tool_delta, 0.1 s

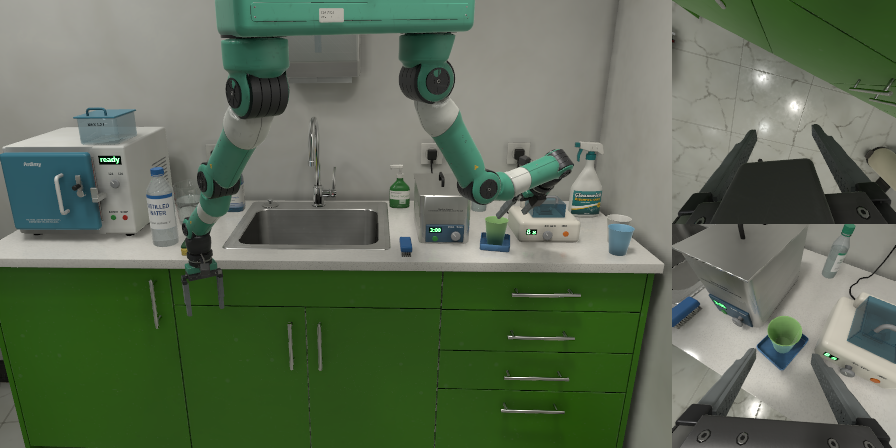R 514 524 1572, -23 75 63, 94 -1 35, 80. L -383 739 1412, 0 100 0, 89 0 46, 80. Base. Camera 1566, -1 33 94, 100 2 0

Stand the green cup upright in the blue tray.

R501500473501500500500 L500500500
